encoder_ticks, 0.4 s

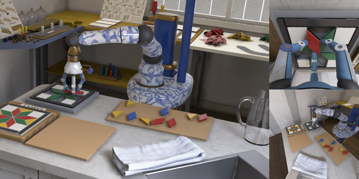R joints -13 58 -77 89 57 80 -38, 492 -260 53, 0 0 -100, 86 -51 0, 39, tips 0 -28 147, 25 14 147, -23 14 146. Torso joints 523. Base. Camera 2135 602 789, -88 -29 -36, -34 94 7
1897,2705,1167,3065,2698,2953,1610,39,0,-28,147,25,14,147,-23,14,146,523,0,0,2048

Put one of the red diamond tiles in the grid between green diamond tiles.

1900,2707,1170,3063,2699,2954,1616,25,0,-22,145,18,8,144,-20,11,145,523,0,0,2048
